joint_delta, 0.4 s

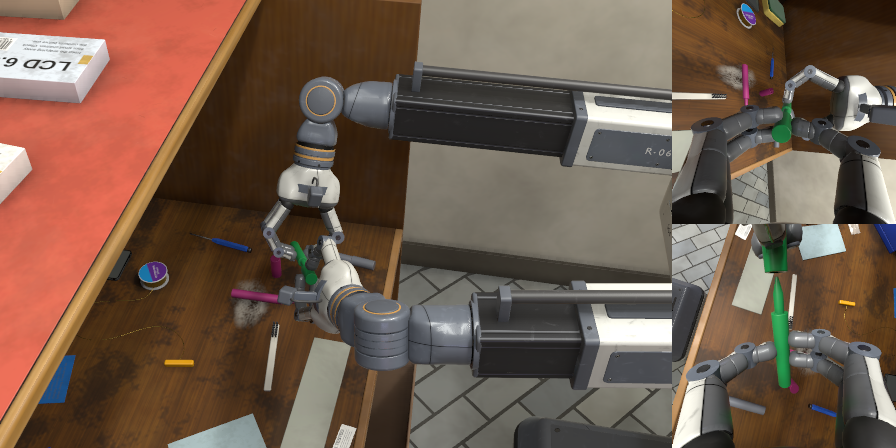R joints -4 93 226 30 -86 -17, 713 1 120, 7 51 -86, 93 28 25, 9, tips 0 -15 129, 12 12 129, -12 12 129. L joints 8 87 88 62 -63 75, 683 62 163, 53 -72 -45, -11 -58 80, 8, tips 0 14 129, 12 -9 131, -12 -12 131. Torso joints 531. Camera 503 770 949, 14 -71 -69, -98 -19 0

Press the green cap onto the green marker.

R494503498499500507491t500513492i500490495m500490495 L500500500500500500492t500496498i500504498m500505498
